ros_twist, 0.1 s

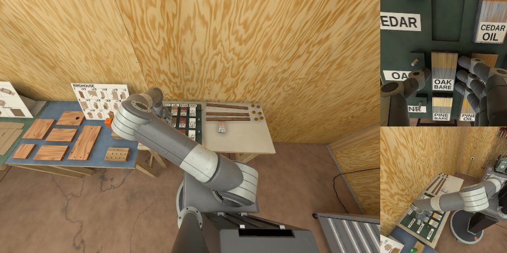R 529 373 47, 0 0 -100, -3 -100 0, 53, tips 0 -39 176, 30 37 178, 0 37 178, -30 37 178. Base. Camera 7 158 879, 50 1 -87, 1 -100 0

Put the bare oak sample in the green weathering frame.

twist: {linear: {x: -0.004, y: -0.001, z: 0.034}, angular: {x: 0.00, y: 0.00, z: 0.00}}
gripper: {position: 0.055}
thumb: {thumb_x: 0.000, thumb_y: 0.000, thumb_z: 0.000}
index: {index_x: 0.000, index_y: 0.000, index_z: 0.000}
middle: {middle_x: 0.000, middle_y: 0.000, middle_z: 0.000}
ring: {ring_x: 0.000, ring_y: 0.000, ring_z: 0.000}
cmd_vel: {linear: {x: 0.000, y: 0.000}, angular: {z: 0.00}}
